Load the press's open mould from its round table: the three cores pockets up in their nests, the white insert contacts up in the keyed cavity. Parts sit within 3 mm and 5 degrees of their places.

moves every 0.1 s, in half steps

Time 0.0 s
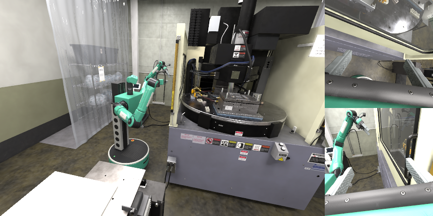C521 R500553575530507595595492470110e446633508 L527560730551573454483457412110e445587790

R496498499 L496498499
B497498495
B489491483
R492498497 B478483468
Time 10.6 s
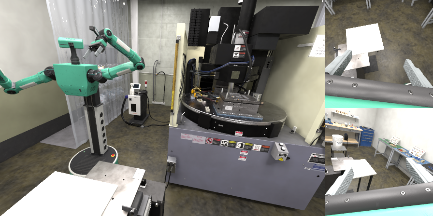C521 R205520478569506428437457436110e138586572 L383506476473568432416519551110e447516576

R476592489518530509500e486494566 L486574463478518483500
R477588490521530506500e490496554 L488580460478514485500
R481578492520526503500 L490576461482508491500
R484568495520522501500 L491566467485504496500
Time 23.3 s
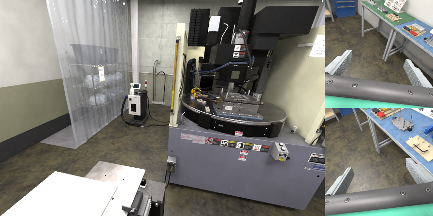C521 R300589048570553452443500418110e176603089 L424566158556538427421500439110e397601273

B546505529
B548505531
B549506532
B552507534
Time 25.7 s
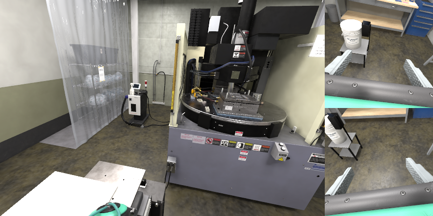C521 R548590065584553510512500401110e427603013 L568566229591538483481500402110e471601297

B565508542
B562508541
B563508541
B562508540
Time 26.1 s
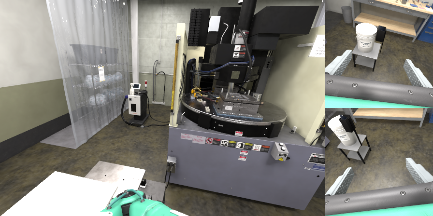C521 R583589083583553520523500403110e474603019 L584566249592538493492500400110e481601306

B562508540
B560508539
B558508538
B556507537
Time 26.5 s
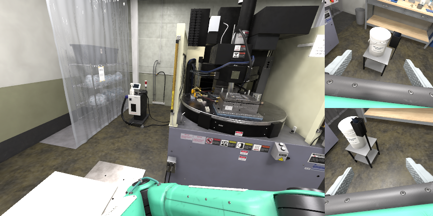C521 R622590111579553531536500407110e518603031 L601566275592538505506500400110e490601317

B556507536
B553507534
B553507534
B552506534
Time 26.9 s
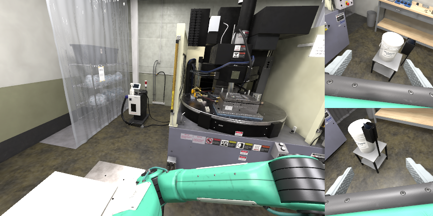C521 R650589136575553539546500411110e556603046 L611566297591538515517500401110e497601327

B549506532
B547506531
B545505529
B543505528
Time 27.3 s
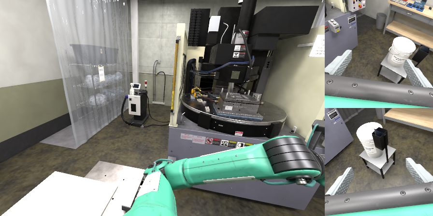C521 R672589161571553546554500416110e588603062 L618566317589538524526500403110e502601336

B541505527
B538504525
B536504523
B535504522
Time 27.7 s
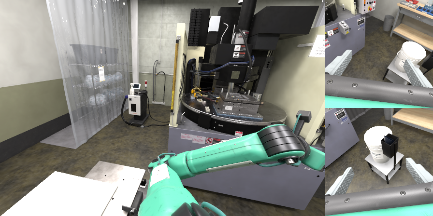C521 R689589182568553551561500420110e613603078 L623566334587538531533500406110e505601344

B532504521
B529503519
B526503517
B524503516
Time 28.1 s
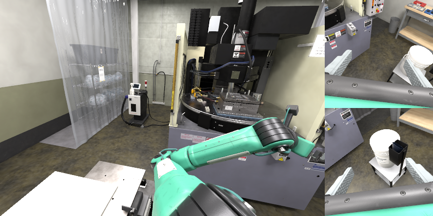C521 R700589199564553555565500424110e630603091 L625566347585538536538500408110e507601351

B521502514
B519501512
B516502510
B514502509
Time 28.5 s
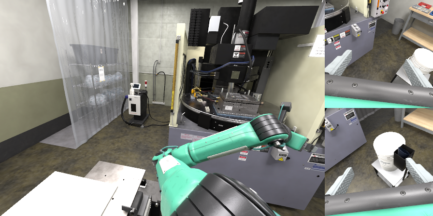C521 R706589210562553557568500426110e642603100 L626566355584538539542500409110e509601355

B511501507
B508500505
B505500503
hold
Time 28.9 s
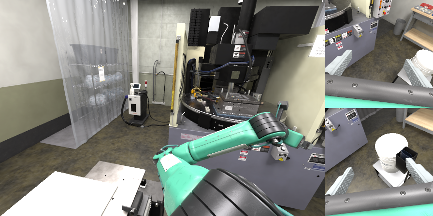C521 R709589214562553558569500427110e646603104 L627566358583538540543500410110e509601356

B503500502
B508500504
B514500507
B520499510
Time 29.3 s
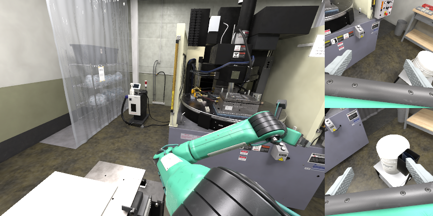C521 R712589219561553559570500429110e651603107 L627566362583538541545500410110e510601358

B527499513
B532499516
B537498519
B543498522
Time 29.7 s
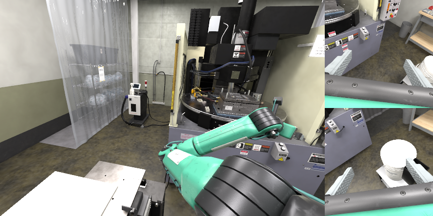C521 R724589236557553563574500432110e667603120 L632566374580538546549500413110e515601363

B548498524
B551498525
B554498527
B557499529
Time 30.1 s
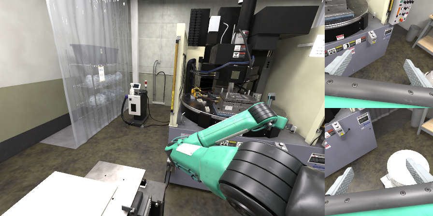C521 R742589263552553567579500439110e693603142 L639566394576538552556500417110e522601373

B560499531
B561498531
B561498531
B562498531
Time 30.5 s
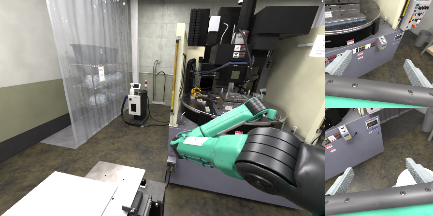C521 R758590297545553572584500446110e722603172 L644566417571538559564500423110e529601385

B561498530
B561498530
B557499529
B555499528
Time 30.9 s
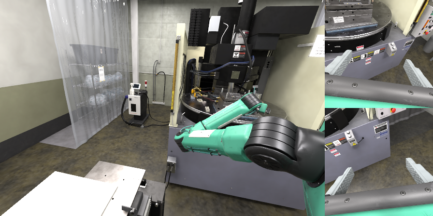C521 R772590332539553576589500454110e747603203 L646566440565538565571500429110e535601398

B552498526
B549498525
B544498522
B539499520
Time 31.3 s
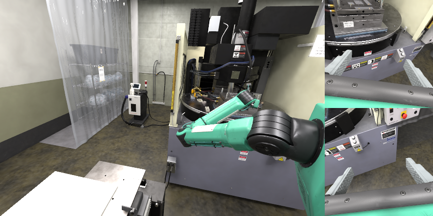C521 R780590359533553578592500461110e765603230 L647566458560538570576500435110e539601408

B534499518
B528499514
B523499511
B516499508
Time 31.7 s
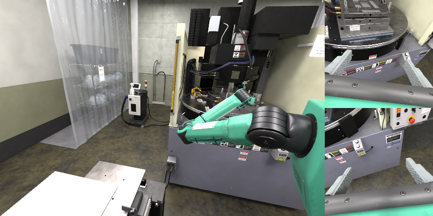C521 R783589375530553579594500465110e775603247 L646566469557538572578500438110e541601415

B510499505
hold
B504499502
B510497504
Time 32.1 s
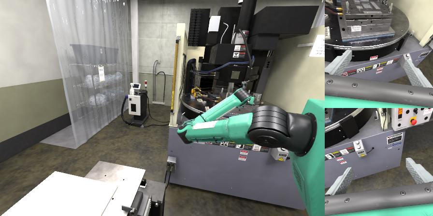C521 R783589378529553580594500466110e777603251 L646565470557538573579500439110e542601416

B518496506
B524494509
B530492512
B537491514
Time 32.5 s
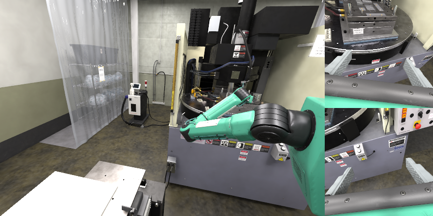C521 R790589392526553581595500469110e786603264 L649566480554538575581500441110e546601422

B542490516
B546489517
B551488519
B555487521
